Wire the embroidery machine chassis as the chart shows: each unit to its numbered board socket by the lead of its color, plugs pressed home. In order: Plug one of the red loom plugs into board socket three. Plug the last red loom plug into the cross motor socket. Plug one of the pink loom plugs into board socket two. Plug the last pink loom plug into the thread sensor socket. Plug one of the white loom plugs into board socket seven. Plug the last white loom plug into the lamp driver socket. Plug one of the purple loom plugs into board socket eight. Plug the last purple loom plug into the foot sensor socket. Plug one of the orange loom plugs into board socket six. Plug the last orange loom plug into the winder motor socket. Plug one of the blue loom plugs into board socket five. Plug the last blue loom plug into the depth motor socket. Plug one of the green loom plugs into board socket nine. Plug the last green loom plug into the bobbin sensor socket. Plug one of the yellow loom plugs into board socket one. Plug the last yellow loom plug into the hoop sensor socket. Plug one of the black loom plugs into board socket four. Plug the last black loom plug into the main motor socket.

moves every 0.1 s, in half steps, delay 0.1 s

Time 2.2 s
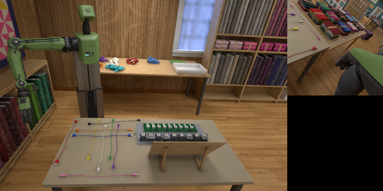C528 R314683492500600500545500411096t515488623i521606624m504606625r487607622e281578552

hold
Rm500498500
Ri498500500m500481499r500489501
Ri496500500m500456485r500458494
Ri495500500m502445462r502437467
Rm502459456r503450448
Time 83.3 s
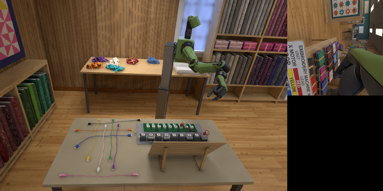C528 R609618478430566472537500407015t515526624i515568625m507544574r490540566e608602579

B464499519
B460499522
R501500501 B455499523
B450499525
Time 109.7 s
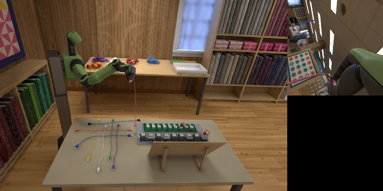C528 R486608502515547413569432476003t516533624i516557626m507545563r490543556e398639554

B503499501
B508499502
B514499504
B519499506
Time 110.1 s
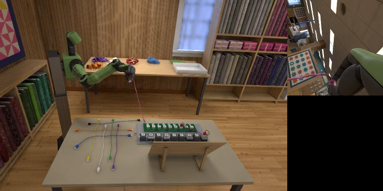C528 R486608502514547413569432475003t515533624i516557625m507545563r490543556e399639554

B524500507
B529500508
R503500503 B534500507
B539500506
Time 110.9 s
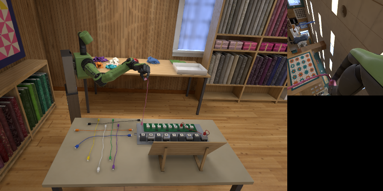C528 R512608515515547413569432475003t515533624i516557625m507545563r490543556e425639567

B559501504
B562501504
B564501503
Rt503512496 B567501503
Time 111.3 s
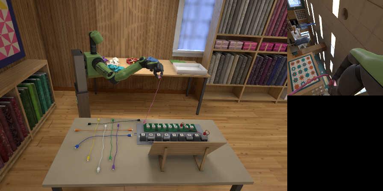C528 R536608527515547413569432476003t515533624i516557625m507545563r490543556e448639579

B569501502
B571501501
B572501500
B573501500
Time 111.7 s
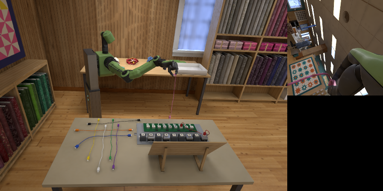C528 R565608542516547413570432476003t516533624i516557625m507545563r490543556e476639593

B574501500
B574501499
B574501499
B573501499
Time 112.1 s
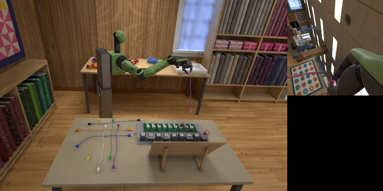C528 R594608558516547413570432477003t516533624i516557625m507545563r490543556e505639608

B572501499
B572500498
Rt501513496i502489496 B569500498
B567500500
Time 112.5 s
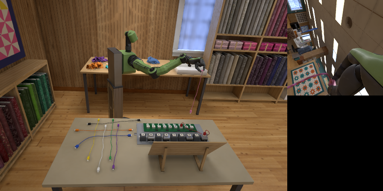C528 R623608573516547413570432477003t516533624i516557625m507545563r490543556e534639623

B565500501
B562500501
B559500501
B555500501
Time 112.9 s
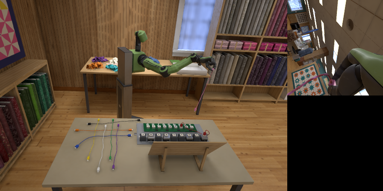C528 R648608586516547413570432477003t516533624i516557625m507545563r490543556e559639636

B551500501
B548500500
B544500500
B539500500
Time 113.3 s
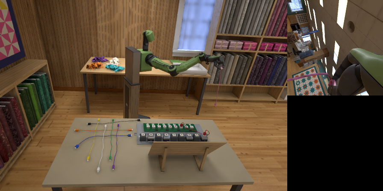C528 R669608597516547413570432477003t516533624i516557625m507545563r490543556e580639647

B534500501
B529500501
B524500500
B519500500
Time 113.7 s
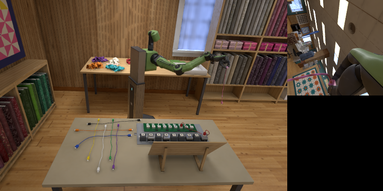C528 R683608604517547413570432477003t516533624i516557625m507545563r490543556e594639654

B514500500
B509500500
hold
B504500494
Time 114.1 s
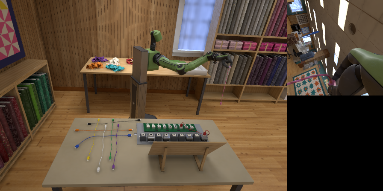C528 R689608607516547413570432477003t516533624i516557625m507545563r490543556e599639657

B510500483
Rt501514496i502487495 B517500470
R506500500t501512497i502488496 B524500458
R503500497500502500500 B530499447
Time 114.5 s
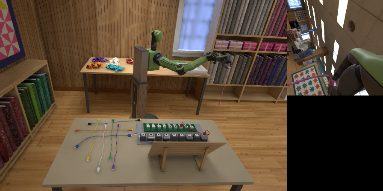C528 R684608601513547412569432474003t516533624i516557625m507545563r490543556e598639655

B535498437
Rt501514496i502487495 B539498431
Rt501512496i501488496 B542497427
R501502501 B544497423
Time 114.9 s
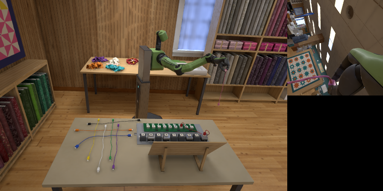C528 R664607576494547412561432460003t515533624i516557625m507545563r490543556e590638646

Ri502488496 B544497423
R497500500 B543497424
B540497428
B538497434
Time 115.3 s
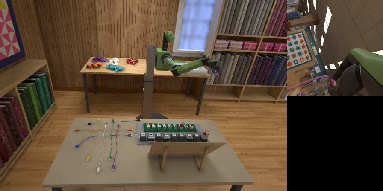C528 R636608554473547416550432446003t515533624i516557626m507545563r490543556e580638640

B533498443
R501500501 B528498453
B521499464
R498498504 B515499476
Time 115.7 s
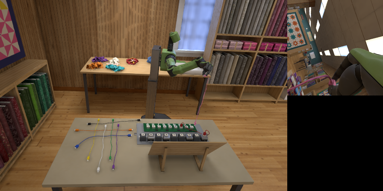C528 R615608543461547421542432439003t515534624i516557626m507545563r490543556e574638637

B507499488
R501498504
hold
hold
